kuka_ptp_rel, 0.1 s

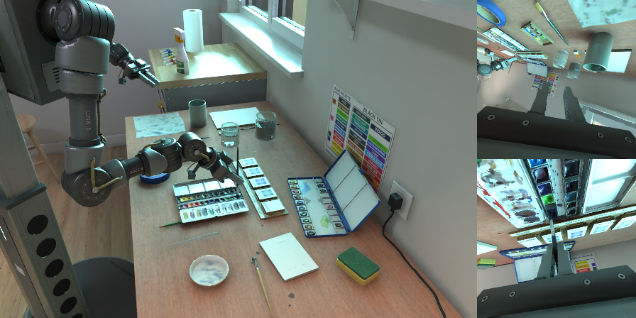R joints -22 4 16 115 17 -53 11, 363 -480 84, 54 -44 -72, 63 78 0, 6. L joints 41 26 -34 72 -70 6 29, 582 104 222, 12 -87 -47, 98 18 -9, 26. Torso joints 853. Base. Camera -455 -1044 786, 70 48 -53, 57 -82 0

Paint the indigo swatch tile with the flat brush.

R: GRIP(0.0)
